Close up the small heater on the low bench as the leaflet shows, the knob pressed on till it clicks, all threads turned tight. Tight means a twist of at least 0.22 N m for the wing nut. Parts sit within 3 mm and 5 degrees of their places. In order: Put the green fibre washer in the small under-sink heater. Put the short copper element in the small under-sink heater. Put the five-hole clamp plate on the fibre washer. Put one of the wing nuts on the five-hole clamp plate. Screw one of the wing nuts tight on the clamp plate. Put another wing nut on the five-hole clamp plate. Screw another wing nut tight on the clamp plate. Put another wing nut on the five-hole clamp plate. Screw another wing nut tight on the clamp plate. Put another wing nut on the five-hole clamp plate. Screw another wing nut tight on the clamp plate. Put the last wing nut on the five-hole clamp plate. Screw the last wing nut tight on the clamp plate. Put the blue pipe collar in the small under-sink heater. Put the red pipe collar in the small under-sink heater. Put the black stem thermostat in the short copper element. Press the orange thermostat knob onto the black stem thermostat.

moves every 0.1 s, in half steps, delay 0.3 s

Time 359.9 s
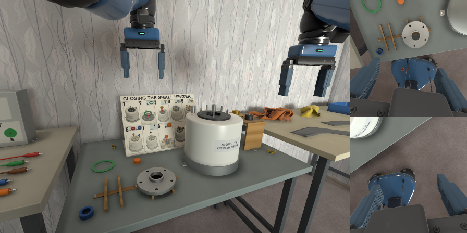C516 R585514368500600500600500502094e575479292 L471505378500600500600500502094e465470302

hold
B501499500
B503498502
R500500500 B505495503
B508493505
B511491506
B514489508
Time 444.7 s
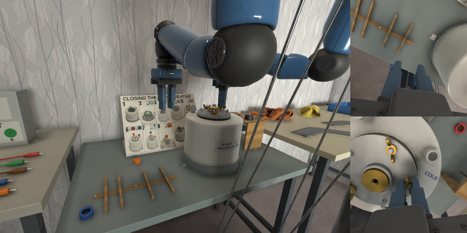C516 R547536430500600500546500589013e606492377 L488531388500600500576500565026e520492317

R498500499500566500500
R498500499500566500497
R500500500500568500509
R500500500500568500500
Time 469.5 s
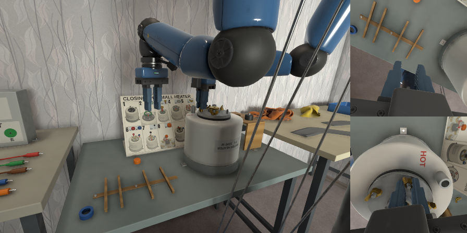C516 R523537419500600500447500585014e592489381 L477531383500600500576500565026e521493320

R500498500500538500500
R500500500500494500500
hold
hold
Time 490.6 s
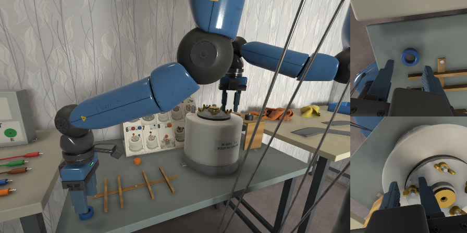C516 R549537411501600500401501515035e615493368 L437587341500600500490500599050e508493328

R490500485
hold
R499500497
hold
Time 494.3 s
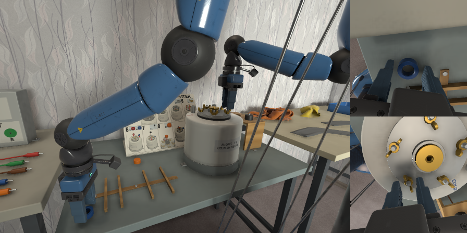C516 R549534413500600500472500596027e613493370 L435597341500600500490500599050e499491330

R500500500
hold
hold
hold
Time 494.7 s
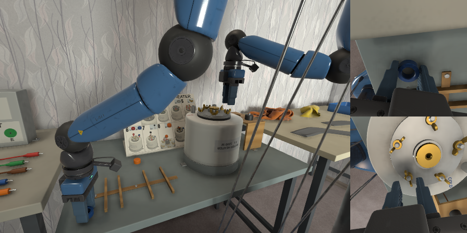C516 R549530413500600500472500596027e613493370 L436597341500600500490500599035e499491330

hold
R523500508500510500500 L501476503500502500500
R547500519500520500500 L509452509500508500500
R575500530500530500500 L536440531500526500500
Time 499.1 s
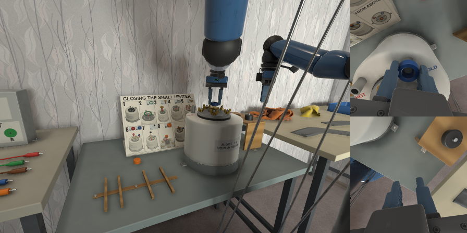C516 R595530432500600500539500592027e618492358 L543538444500600501597500477035e525484366

L498510499
L498510499
L500510500
L500510500
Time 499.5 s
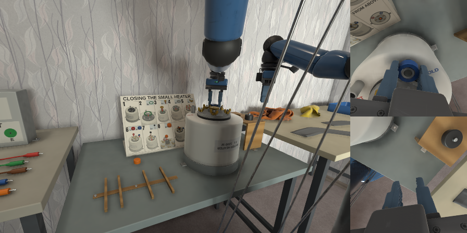C516 R595530432500600500539500592027e618492358 L543540444500600501597500477035e525484366

L500510500
L501510498
L500510500
L500510500
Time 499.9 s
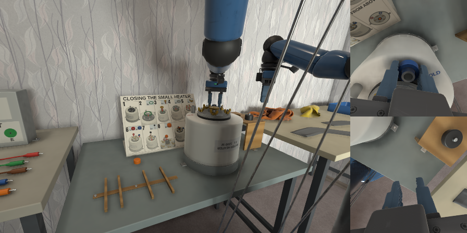C516 R595530432500600500539500592027e618492358 L542542444500600501597500477035e525484366

hold
hold
L500502500500500500513
R498500504500502500523 L500500500
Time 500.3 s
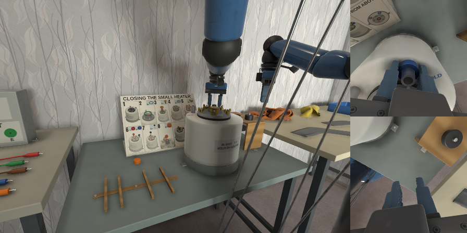C516 R595530432500600500539500592027e618492358 L543544444500600501597500477035e525484366

R485500519503516499500
R469500540504536497500 L500496500
R451500564506556497500 L500478500
R438500585509574496500 L496458498
R429502593509584496500 L478442490
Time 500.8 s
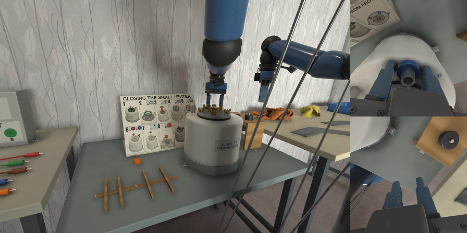C516 R592530434501600501547499588034e618492360 L543544444500600501597500477048e525484366

R428510595511588497500 L453436481
R432532591516592500500 L428450470
R438556580518594501500 L407472461
R447578567520592502500 L397490455
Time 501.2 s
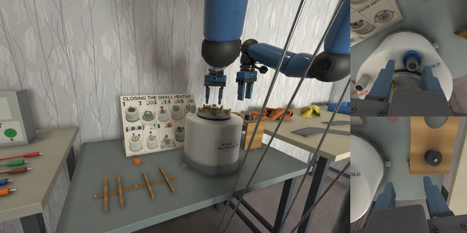C516 R576532456507600506591491540050e608491383 L538532442500600501597500477048e523485363

R458592557519588503500 L394502456
R467596548519582506500 L398508458
R472592544520574504500 L399510459
R476574535516560504500 L398512458
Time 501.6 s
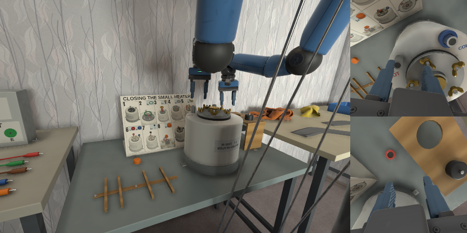C516 R564548472513598512595491471050e598487397 L516529433501600501597500477048e516489354

R482550524511542504500 L398512458
R492526511507522504500 L400510457
L408508459
L429506468
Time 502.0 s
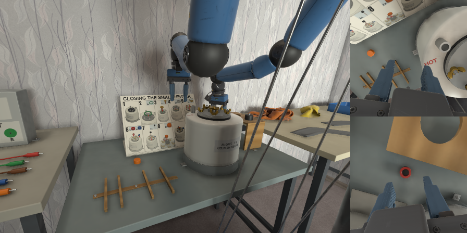C516 R559563479517597516574498433050e591482405 L496531425501600501597499477048e512490349

L452504479
L475502491
hold
L499500502
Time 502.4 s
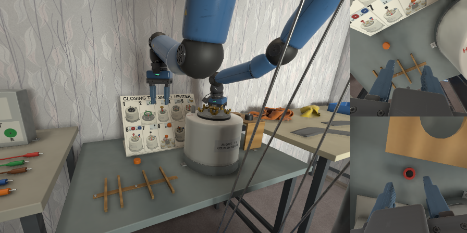C516 R558565480517597517570500429050e589480408 L478533417501600501597499477048e508491345

hold
hold
R501508498e499508502 L501508498e500508500
R500522500e499522502 L501522498e500522500
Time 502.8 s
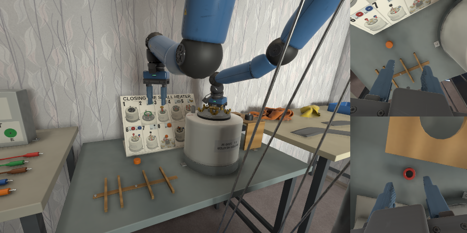C516 R558565480517597517570500429050e589480408 L476533417500600501597500477048e508491344

R500536500e499534502 L500536500e500536500
R500548500e498538504 L499548502e500540500
R500550500e497538505 L500550500e500540500
R499542502e498538504 L500542500e500540500
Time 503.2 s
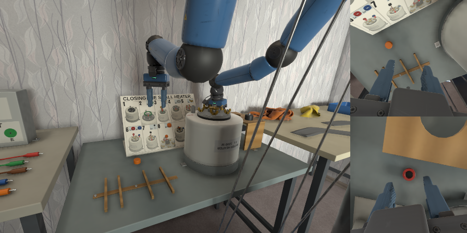C516 R558569480517597517570500429050e589482408 L476537416500600501597500477048e508493344

R500536500e500540500 L500536500e500540500
R501536498e501540498 L501536498e500540500
R501536498e500540500 L501536498e500540500
R500528500e502542496 L500528500e499538502
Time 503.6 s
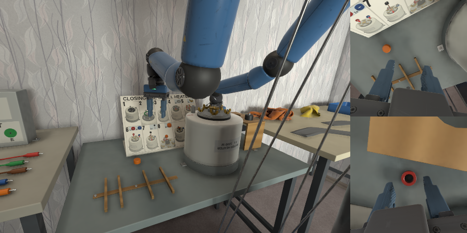C516 R558580480517597517570500429050e589493408 L476548417500600501597500477048e508504344

R500514500e503532495 L500514500e498528504
hold
hold
hold
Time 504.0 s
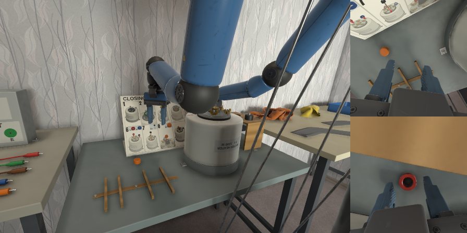C516 R558586480517597517570500429050e589500408 L476554416500600501597500477048e508511344

hold
R497514501493494505500
R495526502486490513500
R495532502489490512500
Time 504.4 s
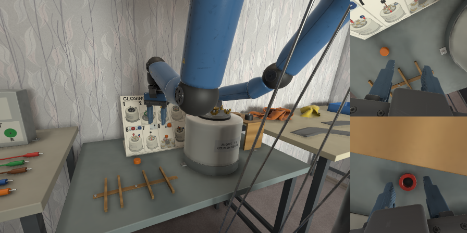C516 R558586480517597517570500429050e589501407 L476554416500600501597500477048e508512344

R496536503493494508500
R497532501495498504500
R500524500
R501514498
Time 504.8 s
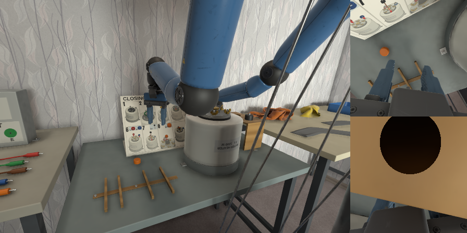C516 R557592480509599510575500433050e589499412 L476554416500600501597500477048e508512344

hold
hold
R500500500500500500475
R500500500
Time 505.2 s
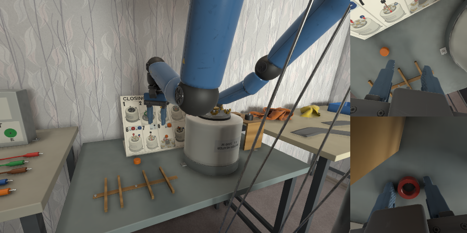C516 R557597480508599509575500434050e586494418 L476554416500600501597500477048e508512344

hold
hold
hold
hold
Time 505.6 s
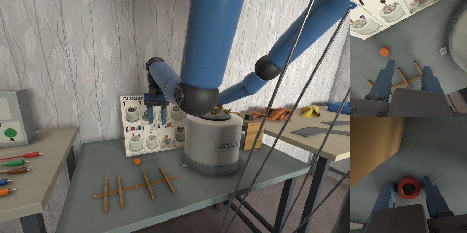C516 R557597480508599509575500434050e586493418 L476554416500600501597500477048e508512344

hold
hold
R500494500e501498498 L500496500
R500482500e501486498 L500484500e499484502
R500468500e501470498 L500468500e499468502
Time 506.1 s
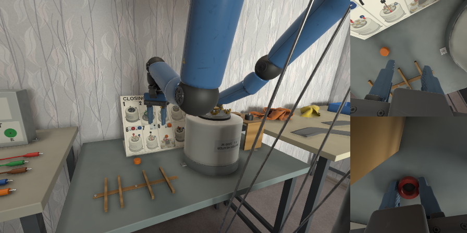C516 R557597480508599509575500434034e586493418 L476554416500600501597500477048e508512344

R501456498e504466493 L500454500e499460502
R501450498e507470488 L501448498e499458502
R501452498e505468491 L501452498e499460502
R501458498e501462498 L500460500e500460500
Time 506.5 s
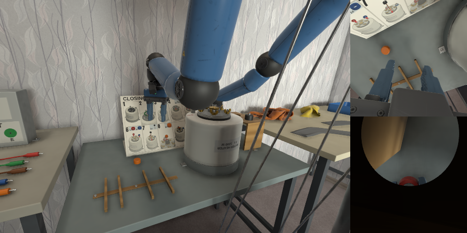C516 R557592481508599509575500434034e586490418 L476549417500600501597500477048e508509344

R500460500e499458502 L500462500e500460500
R499460502e499458502 L500460500e500460500
R500466500e496454507 L500466500e500460500
R500480500e490452515 L500480500e501466498
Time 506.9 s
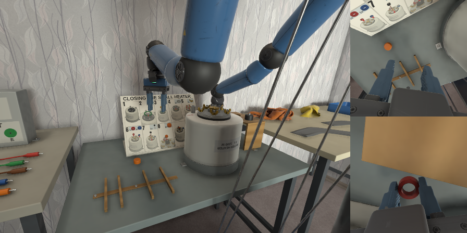C516 R557581480508599509575500434034e587483416 L476539416500600501597500477048e508499345

hold
hold
hold
hold
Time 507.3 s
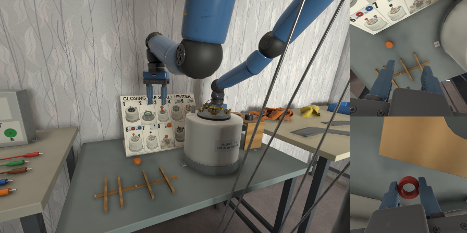C516 R557576480508599509575500434034e586472418 L476533416500600501597500477048e508491344

hold
R496476495500484500500
R491454491497466501500
R489434483496452500500
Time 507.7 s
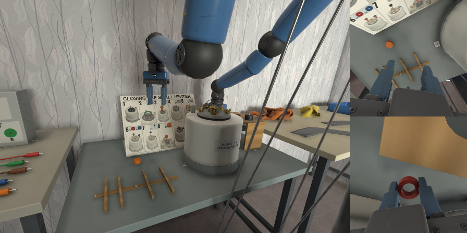C516 R557576480508599509575500434034e586472418 L476533417500600501597500477048e508491344

R484416480496440500500
R480402478496430500500
R477390476496420503500
R472386471496412503500
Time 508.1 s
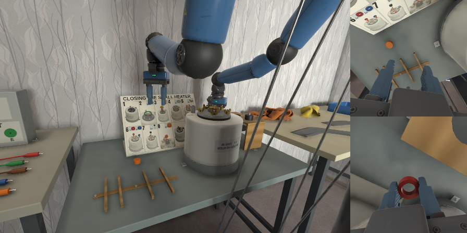C516 R555564478505599509591499458034e591479409 L476533416500600501597500477048e508491344

R463392459497404501500
R450414441500400500500
R433446422504402502500
R422476409504414502500
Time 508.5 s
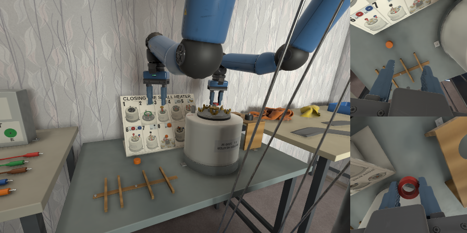C516 R550540472498600508598500519034e594484401 L476533416500600501597500477048e508491344

R416494404504434502500
R417504402501456503500
R419508406499478502500
R432510420
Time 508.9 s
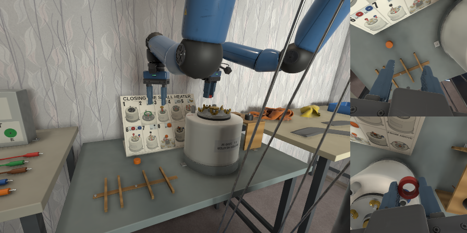C516 R532530452491599507560499580034e592487392 L476533416500600501597500477048e508491344

R453514445
R473514467499500502500
R489508487
hold
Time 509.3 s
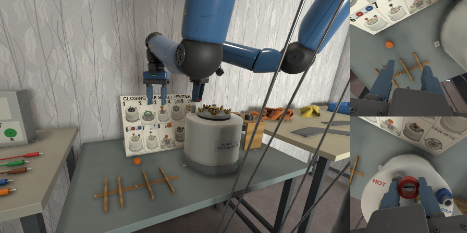C516 R518532436490599507551499586034e589487387 L476533416500600501597500477048e508491344

hold
hold
R500500500
R500504500
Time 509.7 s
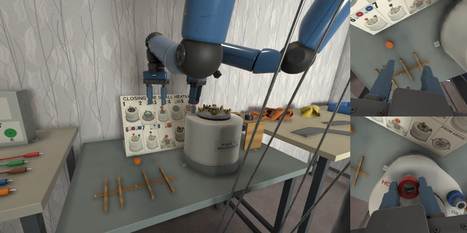C516 R516534433490599506551500586034e588487386 L476533416500600501597500477048e508491344

R500510500
R500512500
R500510500
R501510498
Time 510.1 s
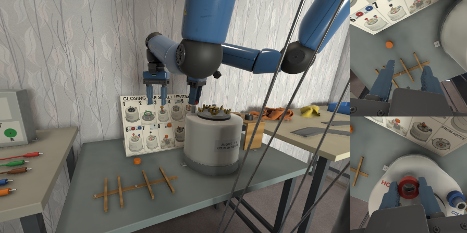C516 R516535433490599506552500586034e588487386 L476533416500600501597500477048e508491344

R501510498
R500510500
R501512498
R501510498
